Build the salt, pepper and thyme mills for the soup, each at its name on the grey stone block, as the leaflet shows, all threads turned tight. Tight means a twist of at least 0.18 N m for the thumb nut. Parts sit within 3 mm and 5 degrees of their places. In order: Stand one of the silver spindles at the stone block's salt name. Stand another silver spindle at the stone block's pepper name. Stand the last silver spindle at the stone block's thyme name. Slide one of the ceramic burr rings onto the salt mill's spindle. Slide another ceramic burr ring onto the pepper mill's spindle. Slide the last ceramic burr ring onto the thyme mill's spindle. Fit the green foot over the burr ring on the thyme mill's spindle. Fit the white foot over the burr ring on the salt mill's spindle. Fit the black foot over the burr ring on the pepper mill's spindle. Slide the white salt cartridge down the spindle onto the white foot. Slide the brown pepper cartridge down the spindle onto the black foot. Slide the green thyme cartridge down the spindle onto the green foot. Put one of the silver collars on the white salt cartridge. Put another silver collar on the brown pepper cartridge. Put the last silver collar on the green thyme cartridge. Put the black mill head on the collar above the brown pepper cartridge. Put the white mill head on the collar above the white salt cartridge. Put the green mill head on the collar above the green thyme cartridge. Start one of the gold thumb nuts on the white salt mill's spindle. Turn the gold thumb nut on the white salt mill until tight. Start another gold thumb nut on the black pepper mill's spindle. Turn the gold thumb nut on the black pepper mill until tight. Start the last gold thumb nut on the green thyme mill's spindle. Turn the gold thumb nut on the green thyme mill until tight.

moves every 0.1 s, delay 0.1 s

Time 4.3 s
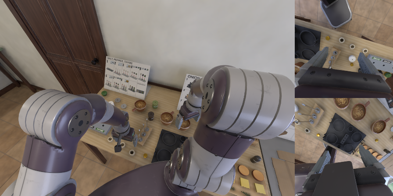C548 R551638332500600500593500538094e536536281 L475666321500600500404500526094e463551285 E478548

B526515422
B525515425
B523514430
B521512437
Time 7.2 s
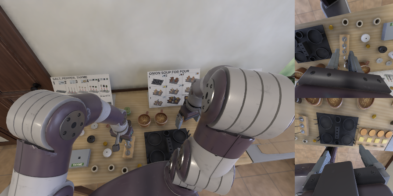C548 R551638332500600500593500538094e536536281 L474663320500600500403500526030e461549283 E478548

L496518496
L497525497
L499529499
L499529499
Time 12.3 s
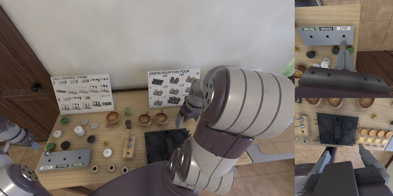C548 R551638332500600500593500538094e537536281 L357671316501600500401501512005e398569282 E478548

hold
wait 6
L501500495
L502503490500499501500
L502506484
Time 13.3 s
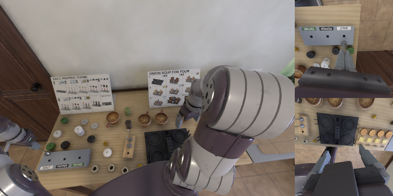C548 R551638332500600500593500538094e537536281 L357671316501600500401501512005e398569282 E478548

L502508481
L501508486
L501507493499499500500
hold
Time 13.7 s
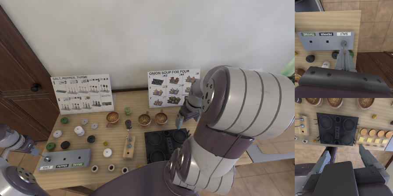C548 R551638332500600500593500538094e537536281 L358675310500600501401500511005e397569280 E478548

hold
hold
hold
L501499499
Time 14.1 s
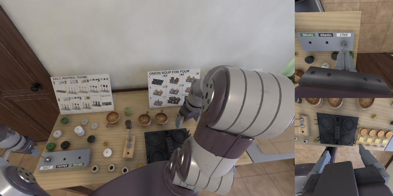C548 R551638332500600500593500538094e537536281 L358676309500600500401500510005e397569280 E478548

L501501499
L501503499
L501504499
L501504499
L501506499
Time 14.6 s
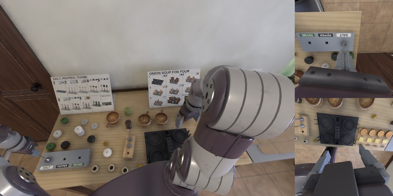C548 R551638332500600500593500538094e537536281 L358677309500600500401500510005e396570280 E478548

L501499499
hold
hold
hold
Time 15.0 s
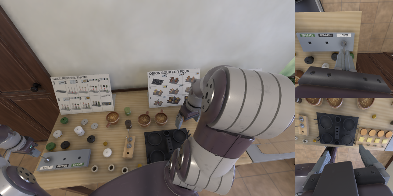C548 R551638332500600500593500538094e537536281 L358677309500600500401500510005e396570280 E478548

hold
hold
L501496500
L501493501501501500500
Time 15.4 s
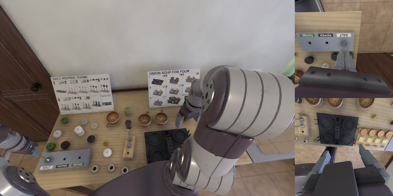C548 R551638332500600500593500538094e537536281 L358677309500600500401500510005e396570280 E478548

L502490506
L502489510
L502491511
L502495508
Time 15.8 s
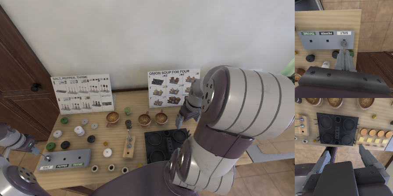C548 R551638332500600500593500538094e537536281 L358674312500600500401500511005e398569281 E478548

hold
hold
hold
L501498499
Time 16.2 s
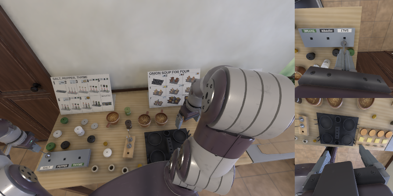C548 R551638332500600500593500538094e537536281 L359673314500600500401500511005e398569281 E478548

hold
hold
hold
L501498499
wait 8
L500500496
L500502493
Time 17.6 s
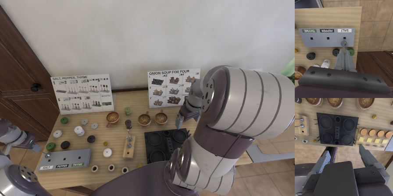C548 R551638332500600500593500538094e537536281 L359673314500600500401500511005e398568281 E478548

L499504489
L499505487
L499505490499500500500
L500504496
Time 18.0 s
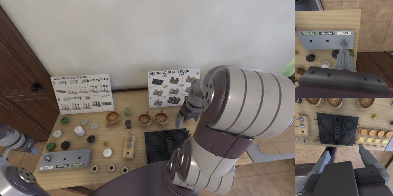C548 R551638332500600500593500538094e537536281 L358675310500600501401500511005e397569280 E478548

L501502499
hold
hold
hold
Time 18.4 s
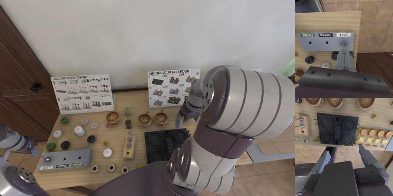C548 R551638332500600500593500538094e537536281 L358676309500600500401500511005e397569280 E478548

L501500499
L501502499
L501504499
L501504499
L501504499
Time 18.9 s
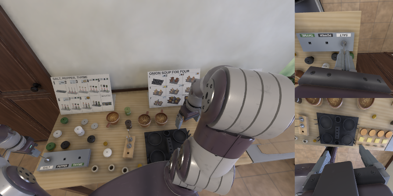C548 R551638332500600500593500538094e537536281 L358677309500600500401500511005e396570280 E478548

L500505499
L500504499
L501504499
L501504499
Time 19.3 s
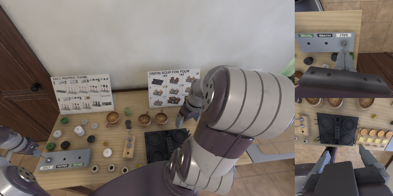C548 R551638332500600500593500538094e537536281 L358679309500600500401500511005e395572281 E478548

L501504499
L501503499
hold
L501499499
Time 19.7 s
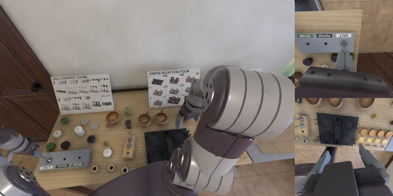C548 R551638332500600500593500538094e537536281 L357681309500600500401500511005e395573281 E478548

hold
hold
hold
hold
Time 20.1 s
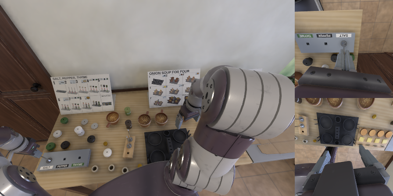C548 R551638332500600500593500538094e537536281 L358681309500600500401500511005e395572281 E478548

hold
L501499499500500500519
hold
L500499499
hold
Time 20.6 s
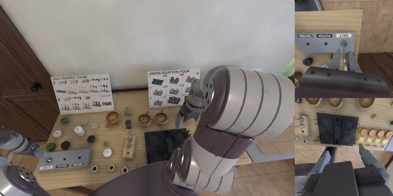C548 R551638332500600500593500538094e537536281 L358681309500600500401500511024e395572281 E478548

hold
hold
L501492499
L501484499
L502470499
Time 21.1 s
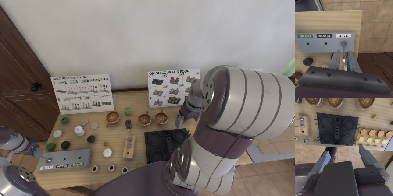C548 R551638332500600500593500538094e537536281 L358680309500600500401500511024e395572281 E478548

L506461500
L521465503
L539476507500499500506
L551487510
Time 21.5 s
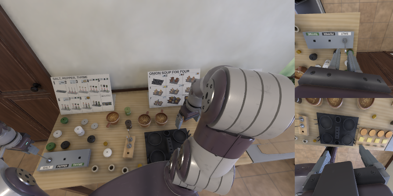C548 R551638332500600500593500538094e537536281 L361667310500600500401500511024e402563278 E478548

L555495510
L556498510
L556499510
L556499510
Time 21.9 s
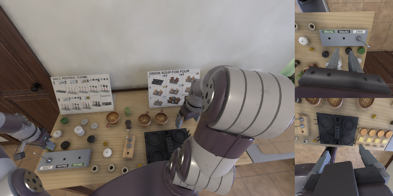C548 R551638332500600500593500538094e537536281 L383664314499600500400499510030e414555279 E478548

L557499510
L557498510500500498500
L557499510
L557499510
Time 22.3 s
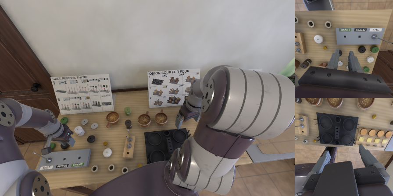C548 R551638332500600500593500538094e537536281 L406663318499600500400499510030e427551281 E478548

L557499510501499499500
L556499510
L556499509
L557499509500500498500
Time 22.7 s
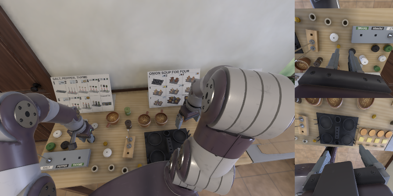C548 R551638332500600500593500538094e537536281 L429663322498600500400498509030e439549283 E478548

L557499510
L556499510
L556499509
L553499509
